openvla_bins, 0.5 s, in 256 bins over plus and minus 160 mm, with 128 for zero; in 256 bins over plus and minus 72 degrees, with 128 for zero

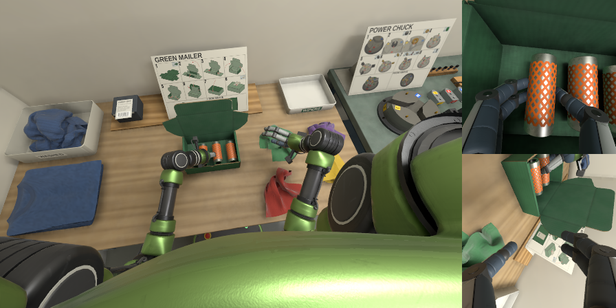R 163 -70 765, -73 -27 62, -52 -37 -77, 70, tips 0 -44 145, 12 43 146, -12 43 147. L -133 8 877, -3 -4 100, 99 -13 3, 33, tips 0 29 145, 12 -23 146, -12 -20 146. Base. Camera 1626, 0 -42 -91

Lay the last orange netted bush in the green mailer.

128 128 128 128 128 128 141 128 128 128 128 128 128 128 128 128 128 127 126 128 128 128 72 128 149 135 128 110 134 128 111 134 128 128 128
